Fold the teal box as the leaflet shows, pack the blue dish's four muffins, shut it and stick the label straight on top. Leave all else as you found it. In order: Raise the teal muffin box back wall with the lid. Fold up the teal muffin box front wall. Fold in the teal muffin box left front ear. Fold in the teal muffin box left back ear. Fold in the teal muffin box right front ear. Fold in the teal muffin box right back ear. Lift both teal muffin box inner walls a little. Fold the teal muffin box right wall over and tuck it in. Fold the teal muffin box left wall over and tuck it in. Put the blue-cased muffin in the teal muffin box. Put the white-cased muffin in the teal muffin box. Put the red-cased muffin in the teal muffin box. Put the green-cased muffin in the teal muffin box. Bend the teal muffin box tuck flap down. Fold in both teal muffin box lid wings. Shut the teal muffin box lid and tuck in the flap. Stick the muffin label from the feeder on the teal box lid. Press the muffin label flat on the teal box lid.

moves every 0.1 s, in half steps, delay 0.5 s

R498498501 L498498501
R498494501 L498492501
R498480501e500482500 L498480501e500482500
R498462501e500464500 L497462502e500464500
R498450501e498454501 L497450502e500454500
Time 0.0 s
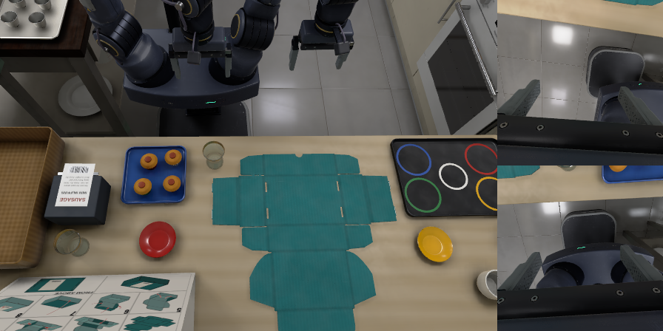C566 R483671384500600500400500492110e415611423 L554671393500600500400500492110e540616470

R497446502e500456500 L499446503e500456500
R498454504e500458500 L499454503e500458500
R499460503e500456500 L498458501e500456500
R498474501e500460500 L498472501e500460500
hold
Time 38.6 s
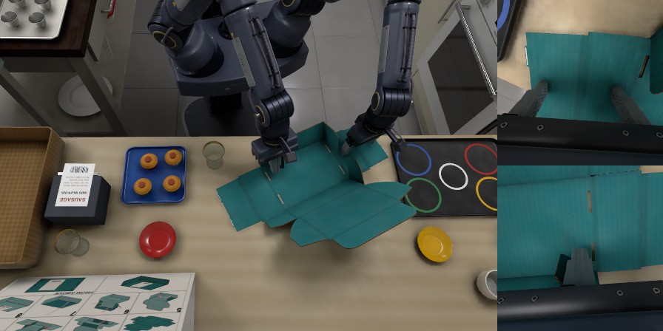C566 R532716339512597477411500455000e495610406 L594721362500600500411500454090e596619427

R515484438502500496500
R505482425507500491500
R481484421509500488500
R456486426511498484500
R439488427512498481500e432510431
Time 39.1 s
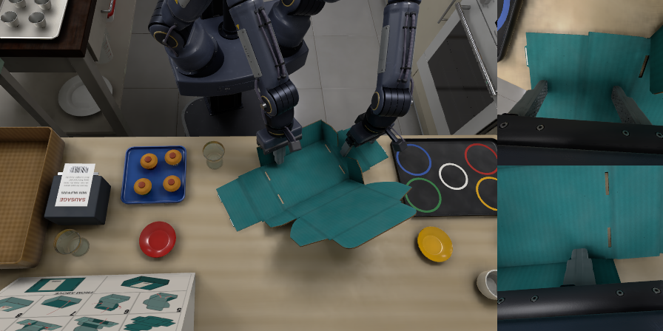C566 R535717347512597477411500455000e497609410 L594721362500600500411500454090e596619427

R432490431514500480500e432514436
R440494429514500480500
R453494423512500481500
R471498419510500485500
R491500417508500486500
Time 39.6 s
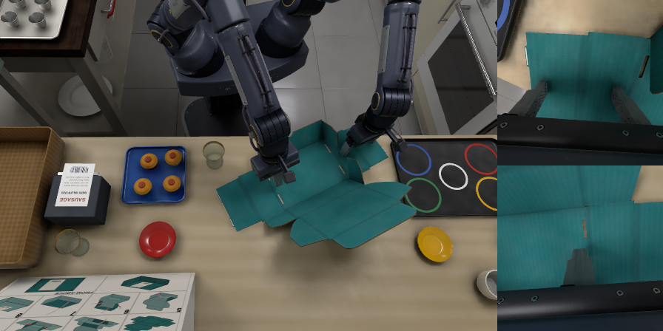C566 R532713327521597484412512455000e491613396 L594721362500600500411500454090e596619427

R513502420506500490500
R529504427
R543506442502500496500
R543508459501500495500
R539510479503500494500
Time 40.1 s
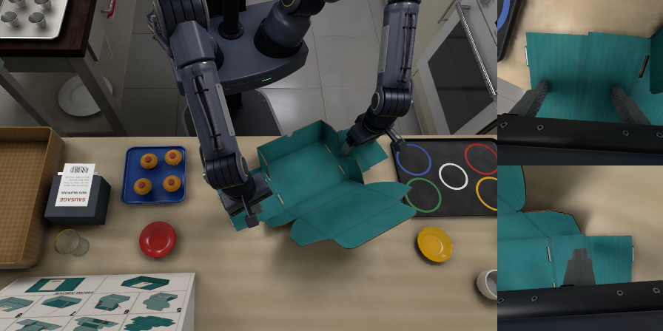C566 R520712307535593494415530457000e477620379 L594721362500600500411500454090e596619427

R536510498503500494500
R522506506501500495500
R509500504501500497500
hold
hold
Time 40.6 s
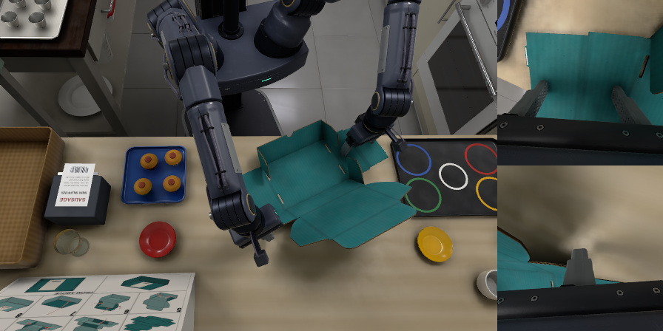C566 R528714292541591498417536458000e481638366 L594721362500600500411500454090e596619427

hold
hold
hold
R503500501
hold
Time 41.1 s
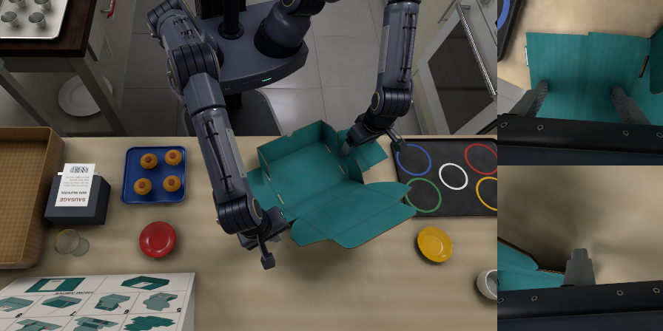C566 R532715292543590500418539458000e482642364 L594721362500600500411500454090e596619427

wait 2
R503498517501500497500
R505496532504500495500
R501486546
R493480551500500496500
R493482562496500498500
R496486565493502500500
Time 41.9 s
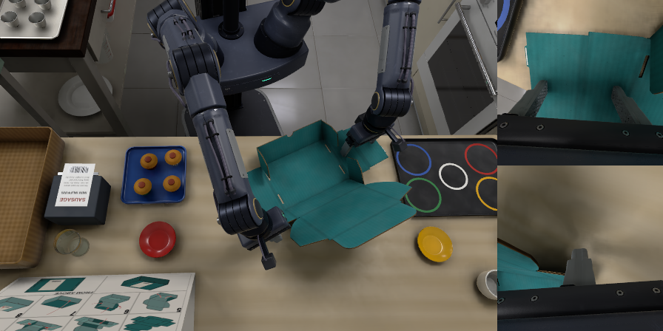C566 R533715292543590500418539458000e482642364 L594721362500600500411500454090e596619427

R502490566489504502500e495436554
R508500565488504503500e504444554
R516512563486504508500e516456551
R526520556485502514500
R538522545485502518500
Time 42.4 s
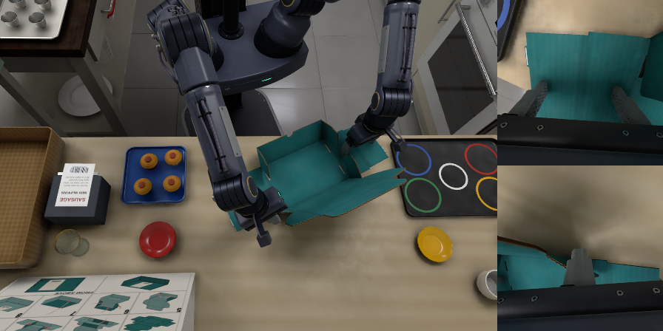C566 R532712303546589500419542459000e478630371 L594721362500600500411500454090e596619427

R545522529487500521500
R550520515490500522500
R551516500489500520500
R542510489491500517500
R533508485494500510500
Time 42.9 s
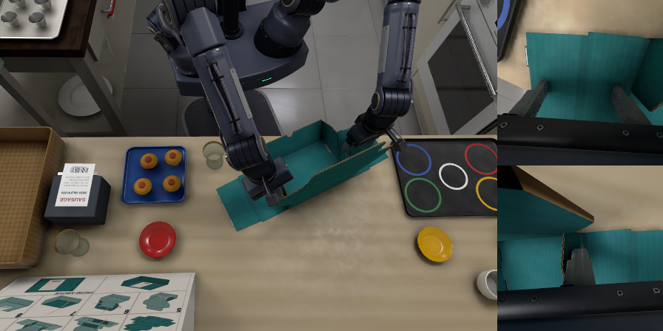C566 R536713320540591486415531457000e481616384 L594721362500600500411500454090e596619427

R519504489
R507502496498500501500
hold
hold
R488482523506496506500
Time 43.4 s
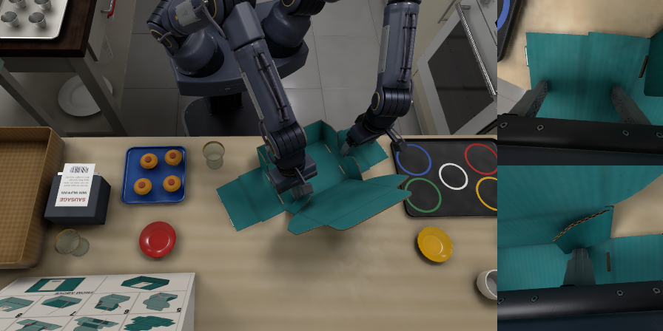C566 R547717322525594478412513455000e499620391 L594721362500600500411500454090e596619427

R473462544513494511500
R458440550518492515500 L498506501
R446432543519490517500 L501496502500502500520
R433436521522490517500 L509476504499506503500
R424452501522490517540 L520454507500512504500
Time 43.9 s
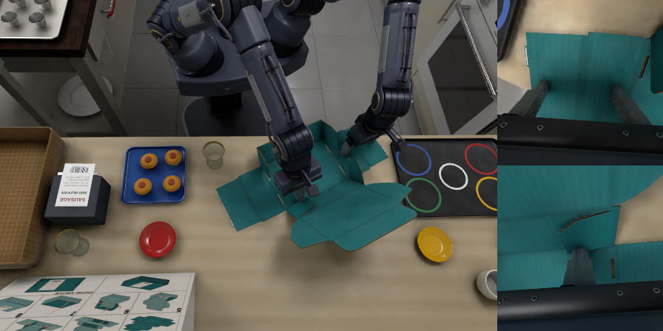C566 R549718320523595477411510455000e502622391 L594721362500600500411500454090e596619427

R415476478519490517540e482512466 L524452509501514506500
R410498465515492514540e486522457 L524462509501514506500
R412528457511494510540e483526452 L516480507500508504500
R415546455505498504540e481526451
R431550462503500501540
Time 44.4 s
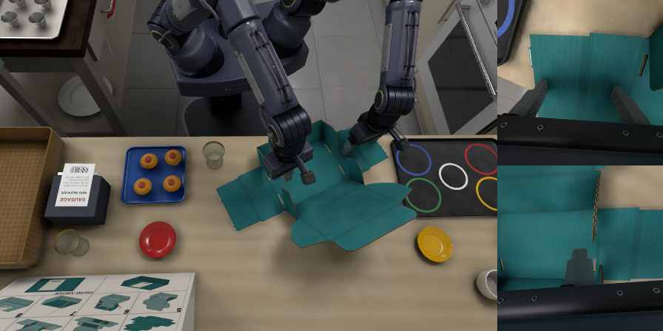C566 R536704329511599495414506449000e495615396 L596718362499600500410499457090e596619428

R446540471500500500540
R470524485500500500540
R488508495498500501540
R498500501498500501540
R499498503500500500540
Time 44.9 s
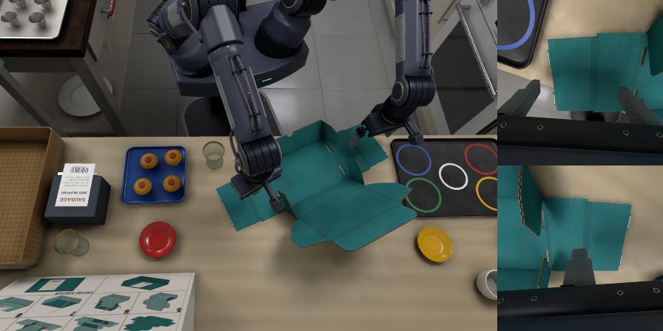C566 R517707321502600505417504445000e490619386 L600712363495600501407496464110e598617433

R499498503500500500540
R499500503499500498531
hold
hold
R498498501
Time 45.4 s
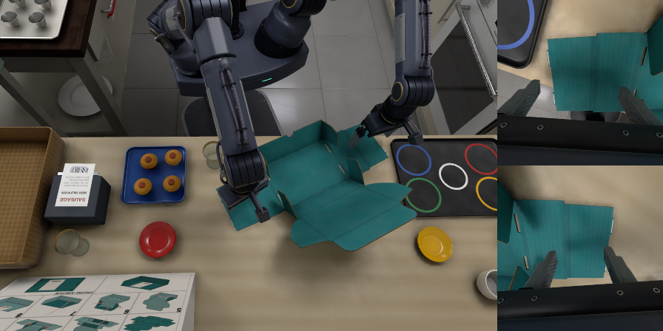C566 R510712316502600505416504445072e488621382 L600712363495600501407496464110e598617433

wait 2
R499512503 L498512501
R499526503 L498526501e512518488
R501536502 L500534500e512520486
R501532502 L499532498500502500500
R499526503500502500500 L497526499
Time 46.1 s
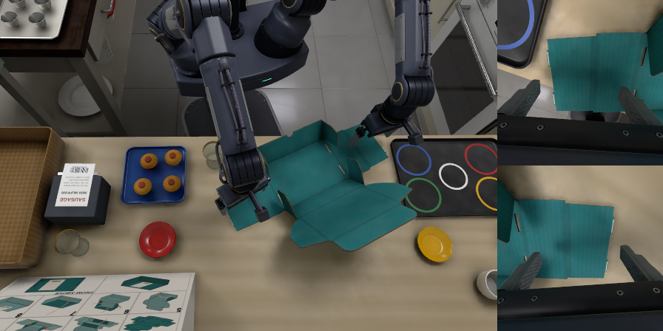C566 R510712317502600505416504445110e487621382 L600712363495600501407496464110e598617433

R500520504 L497520502500500500500
R506514506500500500500 L493514500
R511508507 L488508495
R515504510 L485502495
R518504510 L483502494
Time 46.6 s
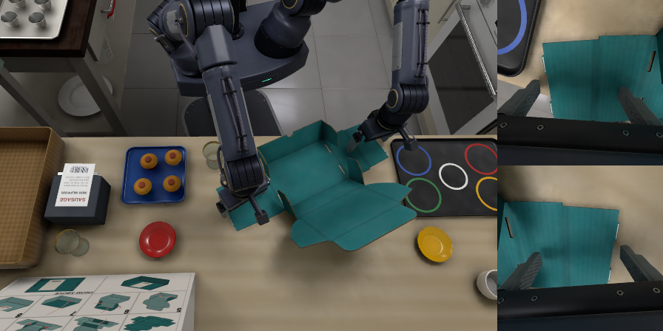C566 R510718317502600505416504445110e488623381 L600718363495600501407496464110e600620430

hold
R510502508
L489500497
hold
R509502507501498495500 L489500497498502504500
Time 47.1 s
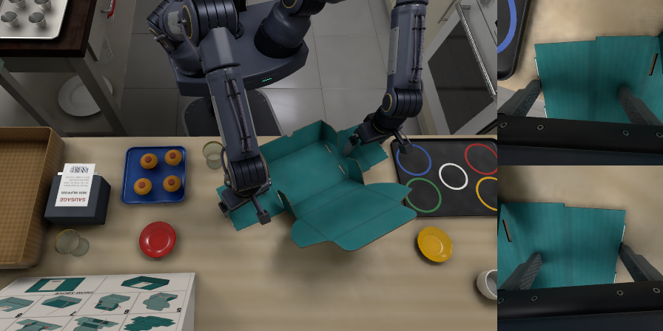C566 R511721317501600504416503446110e490624380 L599721362496600502407497464110e600621428

R509498507496500489500 L489496497488500503500
R509494507488500479500 L489492497476500503500
R509488507483500471500 L489486497466498501500
R509486507478502467500 L491484496460498503500
R508484505478504467500 L491482496459498501500
R508482505479506468500 L491482496462496502500
R510482501488512475500 L493482492472488503500
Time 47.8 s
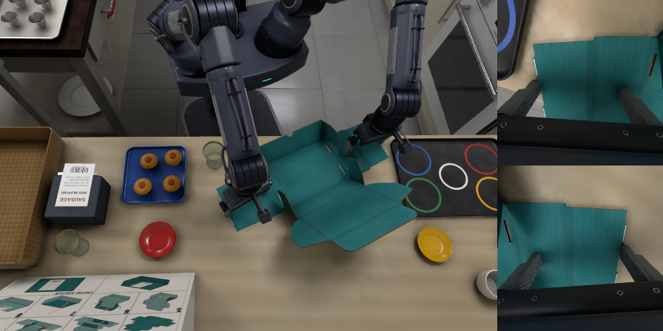C566 R512721318501600503416503446110e490623381 L599721362497600501407497464110e599621429

R512482497496520481500 L496482489483480507500
R513482495505522488500 L496480486494478510500
R512476497510518494500 L495476487500482512500
R515466503515508498500 L489468490505492513500
R518458510519496501500 L482458492511502515500
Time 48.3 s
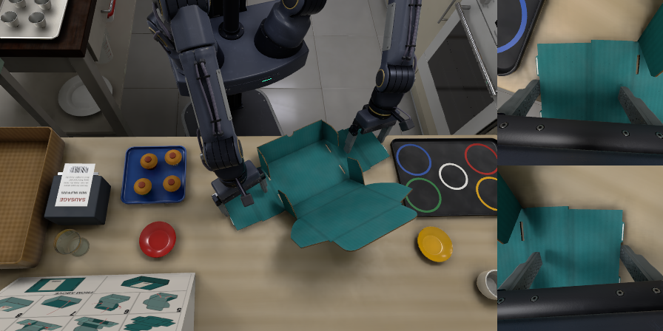C566 R512718317526595483416514448110e476614386 L599718362498595469408486463110e599614442

R522450517522490506500e523504503 L472448491517510513500
R529444522522488510500 L463442489521512513500
R542440529523486512500 L450440483525514511500
R553442534523486515500 L440442477524514509500
R563448540518490515500 L430448472522510506500
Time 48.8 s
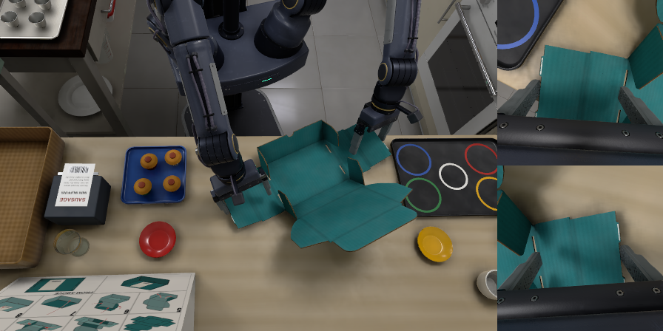C566 R514713316530593481410522462110e475612387 L599713359497593464416478450110e598612444

R568456541511494515500 L426456469517506502500
R561470536504496511500 L433470472511504496500
R546484526500498507500 L448482479
R510500508 L486500496502500499500
R476514491501500497500 L521516513
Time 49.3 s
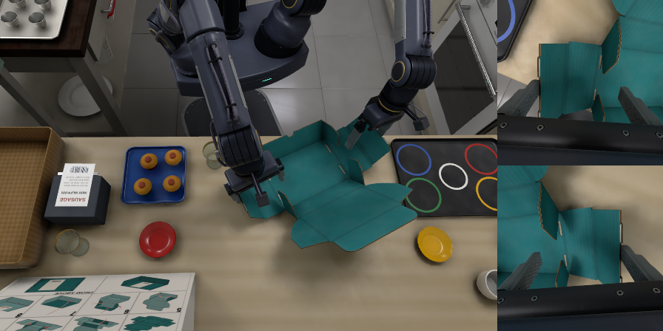C566 R520701320523597500412521458110e482614388 L592701357487597482414480454110e597613439

R445534474502500496500 L551534528498500504500
R432548468502500496500 L564546534e540512525
R429558465502500496500 L571558537498500504500e543516521
R438552469 L560554532
R453538479 L542538524
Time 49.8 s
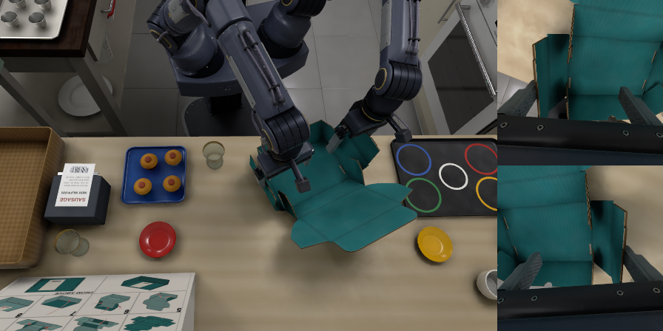C566 R534693328512599506412514455110e491615391 L577693350487599494412486455110e591615430

R473520490 L523518515
R489508497 L510506508500500500500
hold
hold
R497498502
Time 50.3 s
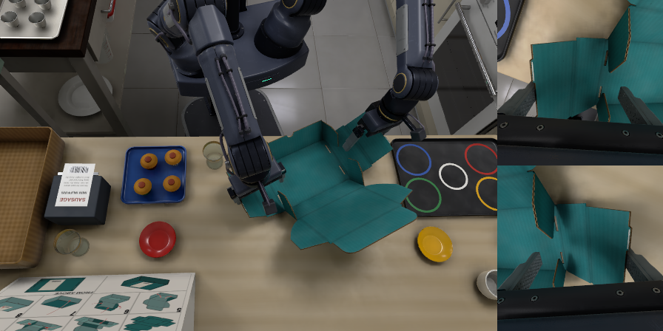C566 R518705320515599508412517455110e484618384 L593705358485599492412483455110e599617435

R497494502 L498494501
R496478500 L502476503
R495458499 L506456506500504500500
R492444498e496490509 L504446507497516499500
R491440496499500498460e496490509 L500446504496530498500
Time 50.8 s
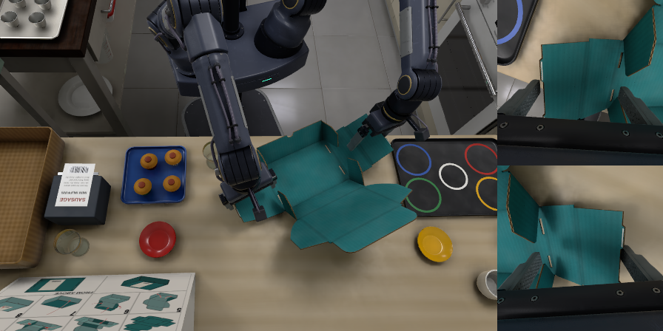C566 R515708318515599508412517455110e483619382 L596708360485599492412483455110e601617436

R493454500500500500460 L493456504495544496500
R496470500500500500460 L487462501492556495500
R497488502 L485468502492558495500
R495496499 L484468500491560493500
R478502494502500499460 L478478494491560493500
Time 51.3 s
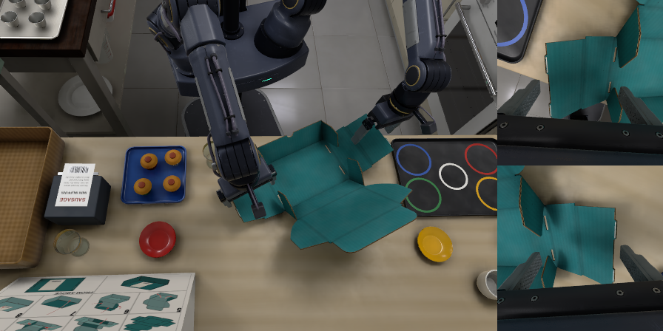C566 R514699318515599508412517455110e482617384 L597699360484598492409483462110e600616438

R461504488501500497460 L473490490492562495500
R439508480502500496460 L467500487492562495500
R430514476502500496460 L466504485492560495500
R436528477502500496460 L466504485492560495500
R453544483501500495473 L466504485491560496500
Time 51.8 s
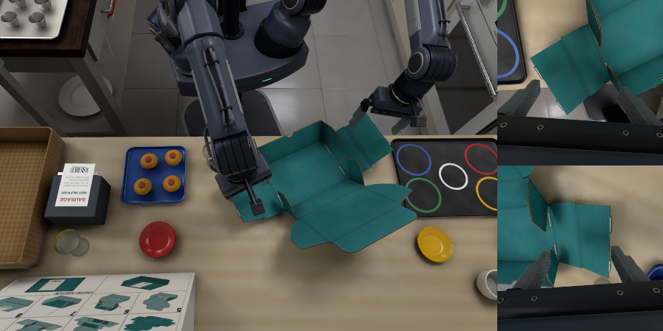C566 R513694317515599508412517455078e481616385 L594690360486599493402486511110e600614441

R477562493 L466504485491560496500
R493570500 L467508487491558493500e506518478
R502554503 L472516484492548495500
R502532503 L479528484496534498500
R501512502 L487536489497518499500
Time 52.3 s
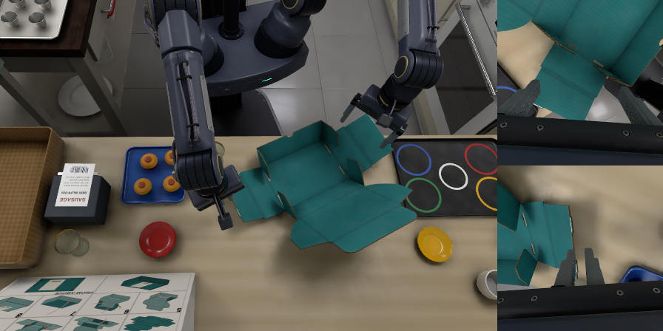C566 R498699311519598510413521456006e474618380 L586691356487599494422493562110e600616437

R499504503 L491542493
L497538499
L498528501500500500500
R499498503 L499516503
L497516506500500500491
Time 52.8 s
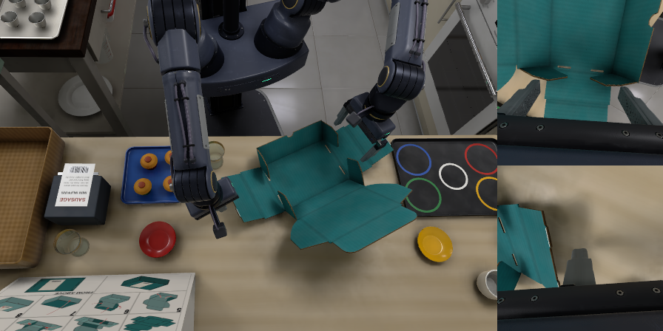C566 R497712311520598510413522456000e474622376 L580694352488599494452499588110e601621432

L498516508
L496516509505500501477
L495518508505500501500
L494518506504500502471
L494518501
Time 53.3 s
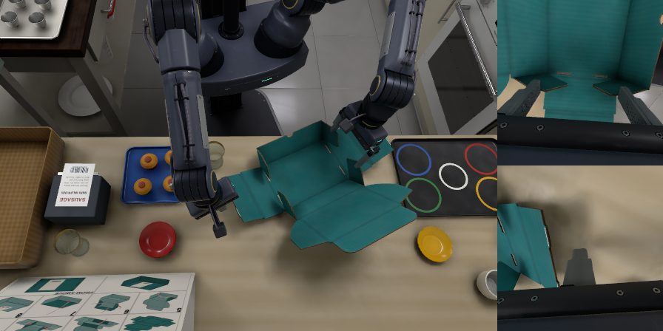C566 R497712311520598510413522456000e474622376 L578702351488599493455501589109e602623429

L493516500503500501483
L490520499
L490518499503500501486
L493522500
L492518498501500502490
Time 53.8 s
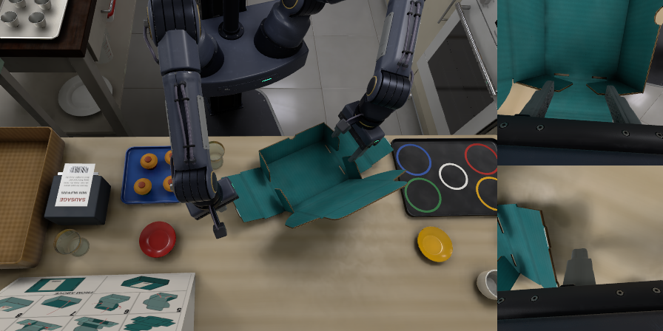C566 R497713311520598510413522456000e474622376 L577703352488599493455501589069e602623429

L493518500
L495514499
L497514502
hold
hold
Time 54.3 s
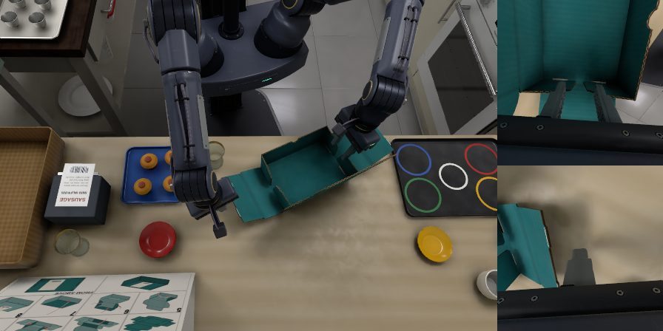C566 R497712311520598510413522456000e474622376 L575706351488599494455500589032e602624427

R511498507501500497500
R523496512502500496500
R531480517505500492500
R533464517506500490500
R537446520506500487500
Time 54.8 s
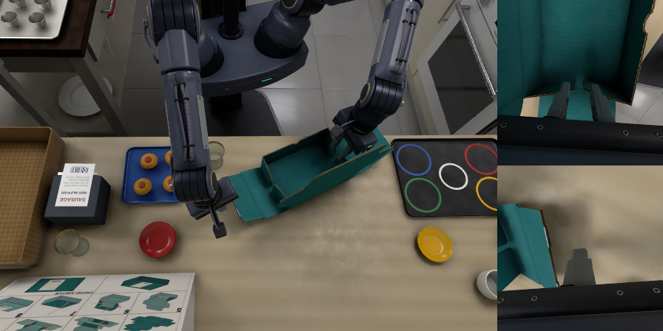C566 R497712311520598510413522456000e474622376 L574707350487599493455500589028e601624426

R544438523505500488500
R555438530e513478527
R564440534e525478531
R571452537496500505500
R572464536489502509540
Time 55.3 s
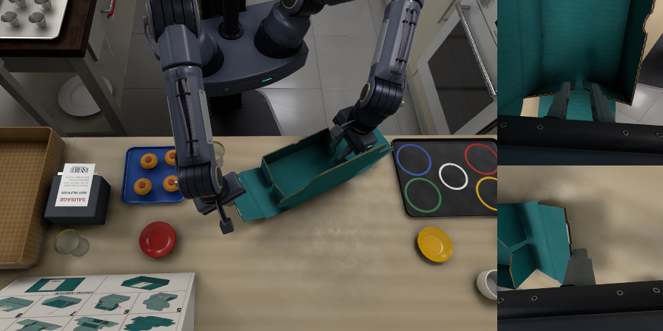C566 R503708314525596513414529457000e474621377 L574707350487599493455500589028e601624426

R574480535482504508540
R569494531476504507540
R557510522472506503540
R541522511471506498540
R520532495475506494540
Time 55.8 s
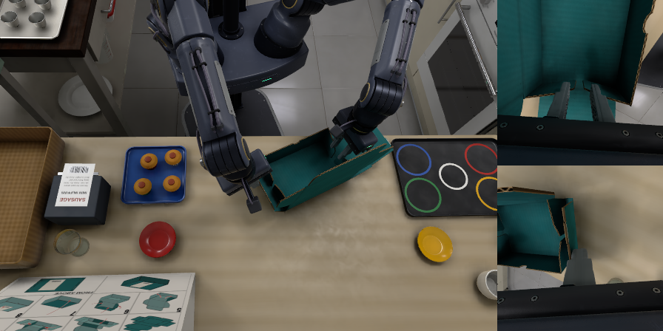C566 R519693322527595513415530457000e477615384 L574707350487599493455500589028e601624426

R508540486476504491536
R509548488477504488500
R513550495476504491500
R513550495475504496500
R511550496472504500500
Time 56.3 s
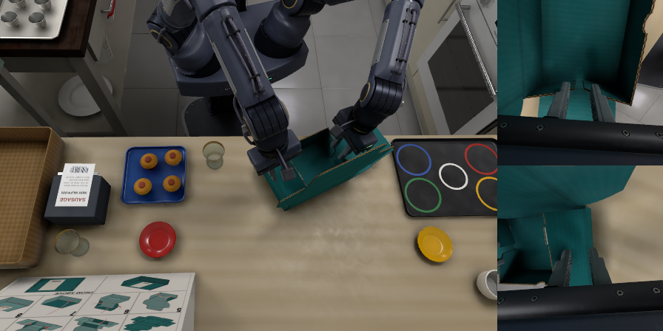C566 R533695327524596490412518456031e484609397 L574707350487599493455500589028e601624426

R505548492470504504500
R498544489469502507500
R490534487475502508500
R485526486480502505460
R483514487488500503460
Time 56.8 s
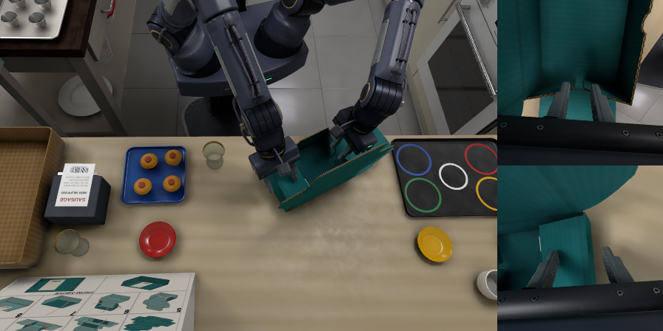C566 R536707325530590469412514455060e485609398 L574707350487599493455500589028e601624426

R485506490494500501460
hold
R497498499
R499496503500500500460
R498496501500502500463
